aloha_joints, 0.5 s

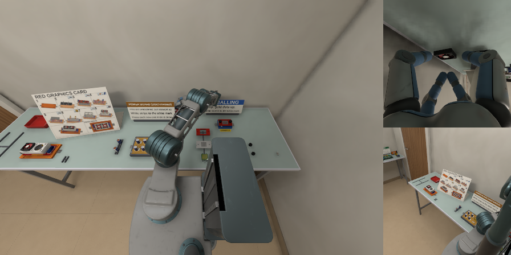R joints 94 30 70 61 -72 37 -97, 50 -654 62, 74 -25 -62, 64 53 56, 51, tips 0 -58 157, 58 0 157, 0 12 158, -13 0 158. Torso joints 581. Base. Head -90 52. Camera -61 88 746, 0 -62 -79, -100 0 0
[1.634, 0.518, 1.216, 1.064, -1.250, 0.645, -1.692, 0.32, 0.000, -0.058, 0.157, 0.058, 0.000, 0.157, 0.000, 0.012, 0.158, -0.013, 0.000, 0.158, 0.581, 0.000, 0.000, 0.000, -1.571, 0.907]

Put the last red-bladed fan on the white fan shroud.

[1.588, 0.506, 1.240, 1.056, -1.205, 0.585, -1.688, 0.31, 0.000, -0.058, 0.157, 0.058, 0.000, 0.157, 0.000, 0.012, 0.158, -0.012, 0.000, 0.158, 0.581, 0.000, 0.000, 0.000, -1.570, 0.907]
